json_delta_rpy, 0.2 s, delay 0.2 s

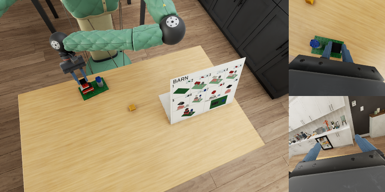R 689 -381 677, 99 15 -7, 14 -98 -14, 110. L 554 -215 127, 57 8 -82, 13 -99 0, 31. Camera 1038 -111 857, -35 21 -91, 39 92 6

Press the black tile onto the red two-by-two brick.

{"right": {"position": {"x": 0.0, "y": 0.1, "z": 0.0}}, "left": {"position": {"x": 1.2, "y": -0.1, "z": -5.1}, "rotation": {"roll": -0.4, "pitch": -0.2, "yaw": -0.5}, "grip": 0.18}}
